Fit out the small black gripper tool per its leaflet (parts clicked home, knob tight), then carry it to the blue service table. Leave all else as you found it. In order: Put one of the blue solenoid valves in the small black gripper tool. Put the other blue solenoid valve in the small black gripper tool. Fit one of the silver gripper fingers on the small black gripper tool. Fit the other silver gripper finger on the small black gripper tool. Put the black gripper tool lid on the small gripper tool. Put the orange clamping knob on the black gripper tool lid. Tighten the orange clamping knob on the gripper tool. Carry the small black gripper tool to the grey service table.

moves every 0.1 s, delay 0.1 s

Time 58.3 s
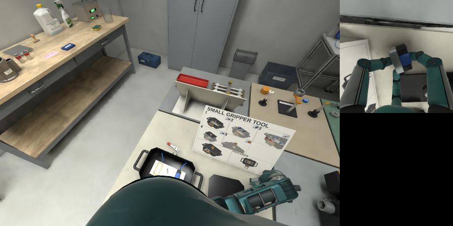C553 R612703282500600500425500434037t500483648i533519653m479512649e536643252 E488552

R501510500t502504499i450479467m536494481
R500506500t502504499i450479467m536494481
R500503500t501502499i471487488m519495492
Rt500500499i499500500m501500500
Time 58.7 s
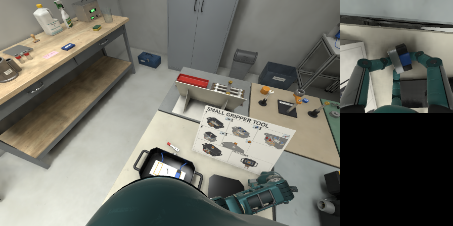C553 R613706282500600500425500434037t500483648i534519653m478512649e536642252 E488552

Rt500499500i501500500m499500500
Rt500498500m499501500
R500500500t500497501i500500499m499501500
Rt500496501i501500500m498501500
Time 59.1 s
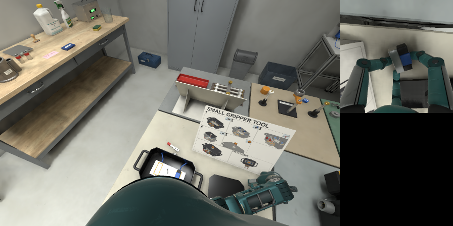C553 R613706282500600500425500434043t500480648i536521653m476514650e536642252 E488552

Rt500483503i506503500m491505501
Rt500475503i511507500m484509502
Ri513507499m486508502
Rt500488501i508505499
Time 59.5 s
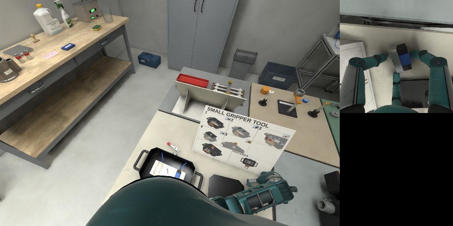C553 R613706282500600500425500434074t500458652i545526653m464521652e536642252 E488552

Rt500496501i501500500
Ri496498500
R500498500i494497500
R500493500i495497500
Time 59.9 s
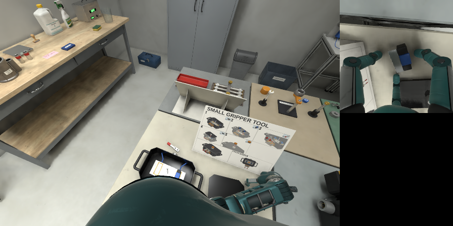C553 R613706282500600501425500434079t500454652i545526652m461523652e536642252 E488552

R500487500i495497500
R500481500
R499482500
R499490500t500499500
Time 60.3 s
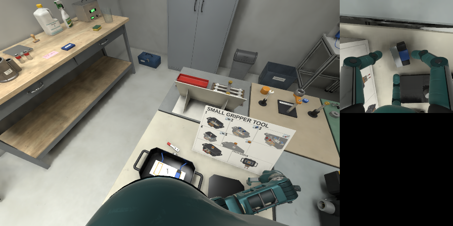C553 R613699282500600501425501434075t500454653i541523652m461523652e536643252 E488552

hold
hold
R501500500
hold
hold
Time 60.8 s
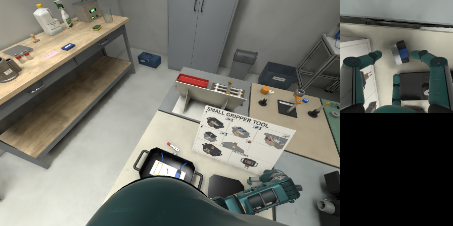C553 R613698282500600500425500434076t500454652i540523652m461523652e536643252 E488552

hold
R502497501497494497500
R504495501493486493500
R508495501488477489500
R512496500485471486500
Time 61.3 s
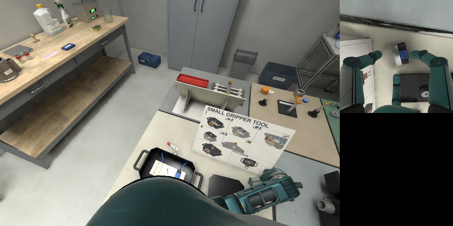C553 R614697282507600494435500424076t500454652i540523652m461523652e535643253 E488552

R516496498483468485500
R518497497483468484500
R520497496483468484500
R520497495483468484500t500497500i502501500m497502500
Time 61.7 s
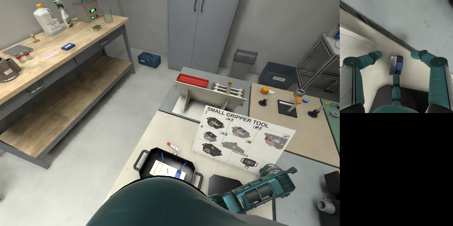C553 R622696281535592480474489404076t500454652i540523652m461523652e535643254 E488552

R521496495483468483500t500494500i505503500m494503500
R520496496484468483500
R519495496484468483500
R518495496483468483500
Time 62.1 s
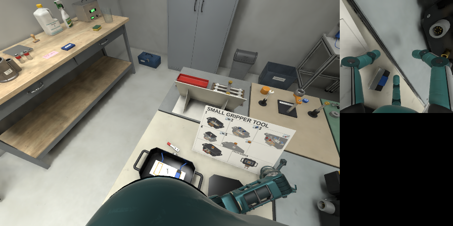C553 R631693279564575483514466407086t500448652i544526653m456525652e533644252 E488552

R517495496483468483500
R515495497483468483500
R511496497483469482500
R508496498483468482500
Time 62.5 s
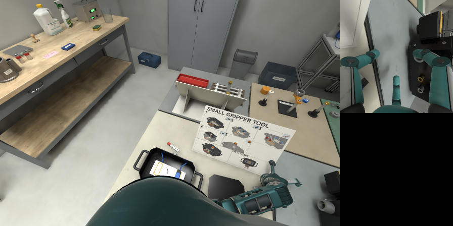C553 R638691278584554502540439432087t500448652i545526652m455526652e533645249 E488552

R504497498483468483500
R502496498484468483500
R498497499484468482500
R494497499483469482500
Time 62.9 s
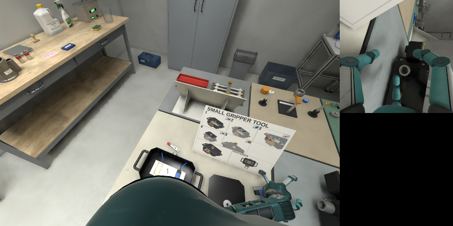C553 R640689278588535532545416470087t500448652i545526652m455526652e532645245 E488552

R490498500483469482500
R488498501483468482500
R485499501483468482500
R484500501483469482500
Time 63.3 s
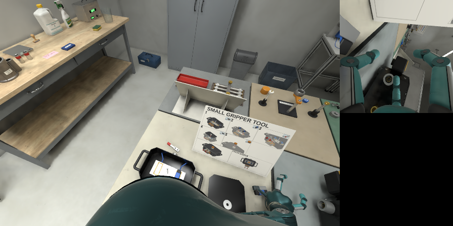C553 R636688279574526562525404509087t500448652i545526652m455526652e532645242 E488552

R482501502483469483500
R481501502483469483500
R481502502483468482500
R481503501483468482500
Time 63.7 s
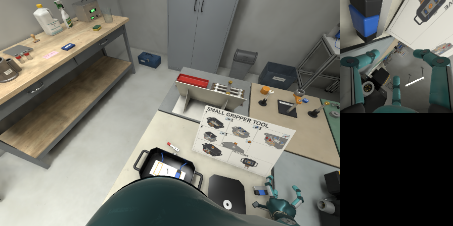C553 R627688280547529583490408537087t500448652i545526652m455526652e533645240 E488552

R481503501483469482500
R482504500483469482500
R484504500483469482500
R486504500483469482500
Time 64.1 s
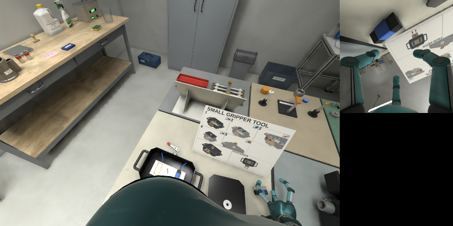C553 R619690280516542589449426544087t500448652i545526652m455526652e535644239 E488552

R489503501483468482500
R491503501484469482500
R494503502487474485500
R497503502490481488500
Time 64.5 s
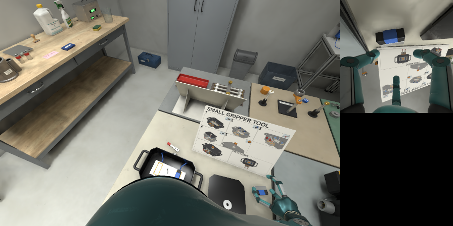C553 R613692281492562578416453528087t500448652i545526652m455526652e538642241 E488552

R499502501493488492500
R499502501496493495500
R500502501498497498500
R500501500
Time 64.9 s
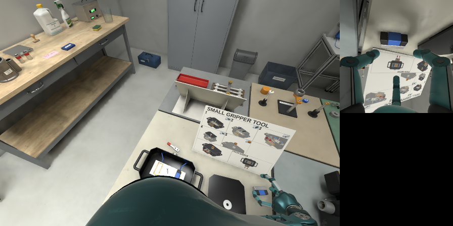C553 R613693281486570570408464517087t500448652i545526652m455526652e539642242 E488552

hold
hold
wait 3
R500500500500502500500
R501500500500505500500
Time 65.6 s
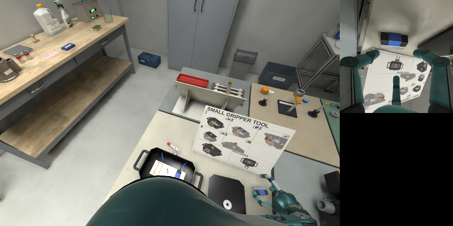C553 R613693281487570570408464518087t500448652i545526652m455526652e539642242 E488552

R502501499501509500500
R502501499501512500500
R502500499500511500500
R502500499500508500500
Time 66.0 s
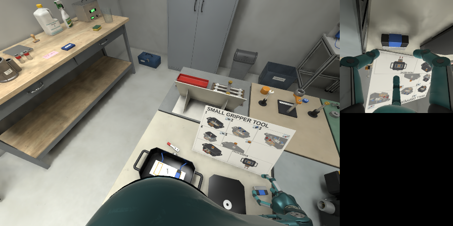C553 R614694280496569572412464530087t500448652i545526652m455526652e534644242 E488552

R502500499500505500500
R501501500500503500500
hold
hold
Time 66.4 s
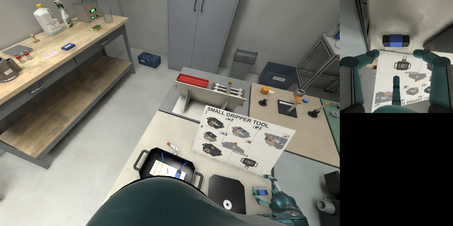C553 R615694280501569572414464536087t500448652i545526652m455526652e533645242 E488552

hold
R499510500
R500519500
R500521500
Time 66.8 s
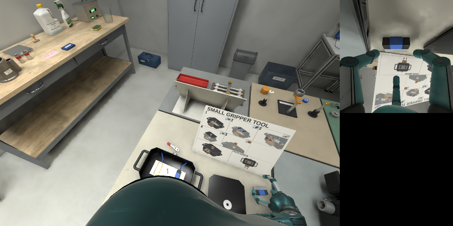C553 R615698280501569572414464536087t500448652i545526652m455526652e534645242 E488552

R500515500
R499509500
R500504500
R499504500
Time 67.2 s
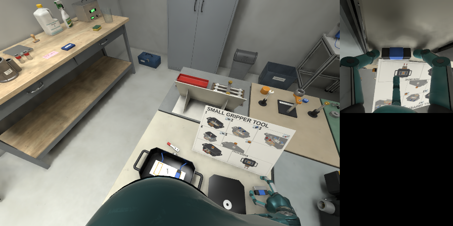C553 R615702280501569572414464536087t500448652i545526652m455526652e535644242 E488552

Rt500499500
hold
Rt500503500i498499500m502499500
Rt500508500i493496500m507496500
R499503500t500512500i490494500m510494500
Rt500511500i490494500m510494500
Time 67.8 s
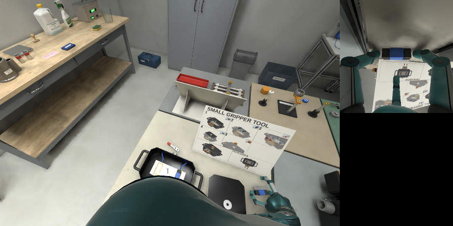C553 R615702280501569572414464536074t500456652i539523652m460523652e534644242 E488552

Rt500507499i491495499m509495499
Rt500518495i476486492m523487492
Rt500530488i462478481m535480482
Rt500533487i459476478m533481481
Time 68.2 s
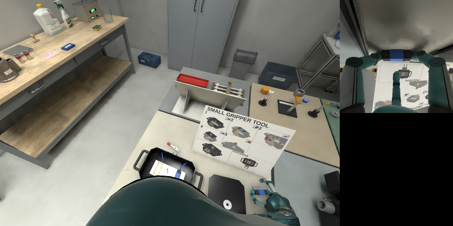C553 R615703280501569572414464536056t500460652i536521652m476514649e534644242 E488552

Rt500535487m520489489
Rt500529491i465480485m499501504
Rt500522494i472484490m485508512
Rt500515497i480488495m479512513
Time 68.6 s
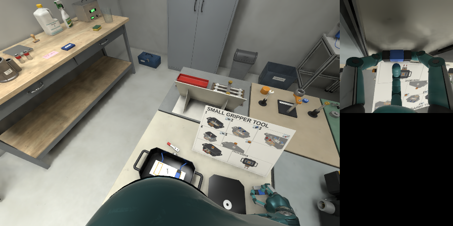C553 R615703280501569572414464536038t500461652i536521652m498501639e534644242 E488552

Rt500511498i484491496m482511509
R500499500t500508499i489494498m485509506
R500493500498501500500t500507499i491495498m489506503
R500487500494500500500t500507499m492504502
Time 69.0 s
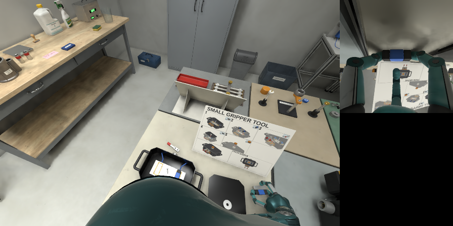C553 R615702280501570572414464536056t500459653i536521653m477513650e534644242 E488552

R499489502488500500500t500509498i489494498m498501500
R500494503484500500500t500513497i485491496m505497498
R500498504481500501500t500518495i479488493m512493495
R500498503480500501500t500519495i477487493m512493495
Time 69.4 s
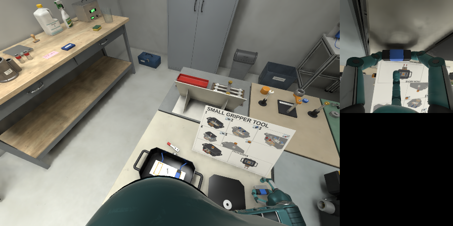C553 R615699281501584555414472543056t500460653i536521653m477513649e534644246 E488552

R500499503480500500500t500517495i478488493m507496497
R500499503480500500500t500514497i481490495m499501501
R500500503480500500500t500511497i485492496m493504503
R500500504481500500500t500508498i488494498m490506504
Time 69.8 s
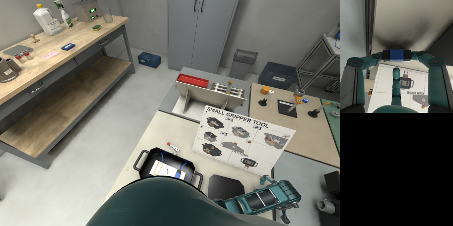C553 R615699281500595532414484549051t500460653i536521653m483510647e536642253 E488552

R500500504481500501500t500507498i490495498m491505503
R500500504480500501500i490495498
R500500503480499500500t500511498i485492497m501499500
R499500503481499500500t500516496i479489494m508495497
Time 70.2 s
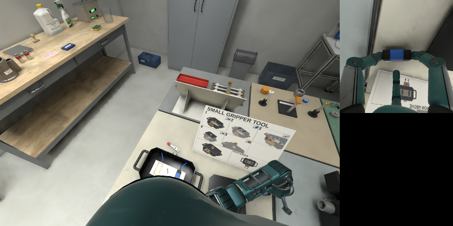C553 R615700282500600504414498552059t500460652i537521653m474515651e541638262 E488552

R500500503484500500500t500520494i474485491m514492494
R500500502487500500500t500519495i475487492m511494496
R500500501491500500500t500516496i479489493m502499499
R500500501495500500500t500512497i483491495m494504503
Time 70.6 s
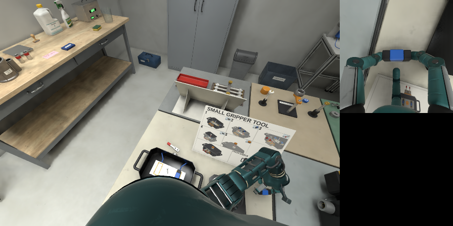C553 R615700282499598482414509550049t500460652i536521653m486508646e544633269 E488552

Rt500509498i487493497m490506504
Rt500507499i489495498m489506504
Rt500507499i490495498
Rt500509498i488494497m497502500
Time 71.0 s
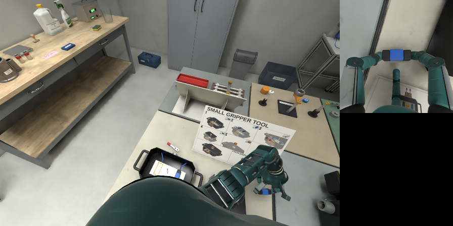C553 R615700282499598480414510550058t500459653i536521653m475514650e545632269 E488552

Rt500513497i484492496m504498498
R499501500t500516496i480489494m509495497
R499504500t500518495i478488492m510494496
R500506500i478488493m507496498
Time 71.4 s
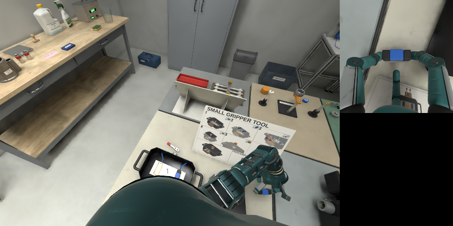C553 R615700282499598480414510550054t500460653i536521653m479512649e545632269 E488552

R501506500t500514496i481490494m500500501
R500506500t500511497i485492496m494503502
R499506501t500509498i488494497m491505503
R499504503t500507499i490496498m491505503
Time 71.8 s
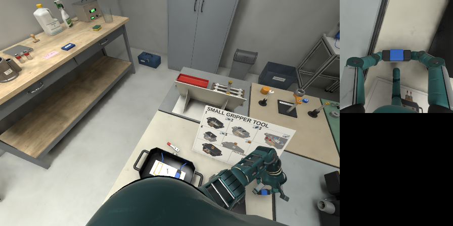C553 R615703282499598480414510550054t500460653i536521653m480512649e545631270 E488552

R500503505t500509499i488494498m495503502
R500503506t500512497i484492496m503499499
R500503506t500511498i485492497m506497498
R500503504t500504499i495497499m502499499
